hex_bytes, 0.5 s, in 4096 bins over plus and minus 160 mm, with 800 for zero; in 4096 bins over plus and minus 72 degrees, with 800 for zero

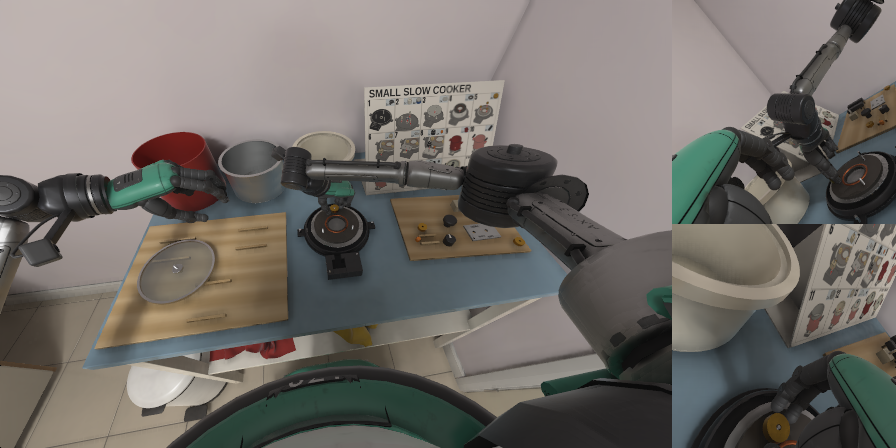R -2 462 424, 1 100 1, 75 -1 66, 25, tips 14 28 124, 23 69 126, 6 67 125, -10 43 56, -22 42 51. L -236 317 291, 51 81 28, -72 58 -38, 46, tips 15 -16 125, 24 -77 125, 6 -77 125, -10 -40 66, -21 -39 60. Base. Head -9 48. Camera 514, 1 79 62, 100 -1 0

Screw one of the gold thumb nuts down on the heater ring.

7E481980F7FF7F1166B7580B7EA8008097E880080080D8018027E38367FB7F3827800800800800800800851800800800800800800800800800800800800800800800800800800800800
